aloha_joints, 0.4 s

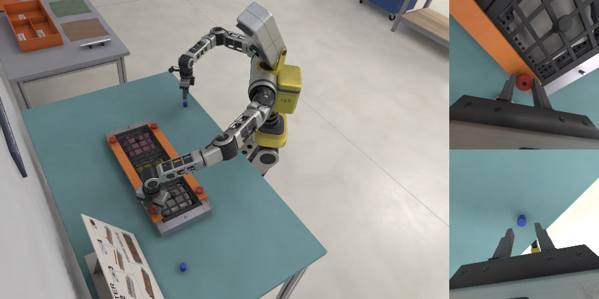R joints 82 34 -90 102 83 -87 68, 433 -116 78, 0 0 -100, -1 -100 0, 44. L joints 97 67 -119 45 -72 76 52, 426 630 74, 0 1 -100, -98 22 0, 33. Torso joints 446. Base. Camera 178 1372 1267, 0 -69 -73, -99 -10 9
[1.690, 1.178, -2.078, 0.783, -1.256, 1.324, 0.902, 0.30, 1.432, 0.600, -1.571, 1.773, 1.444, -1.519, 1.186, 0.40, 0.446, 0.000, 0.000, 0.000]

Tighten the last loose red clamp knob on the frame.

[1.646, 1.185, -2.000, 0.782, -1.290, 1.343, 0.005, 0.18, 1.432, 0.600, -1.571, 1.774, 1.444, -1.520, 1.186, 0.40, 0.446, 0.000, 0.000, 0.000]
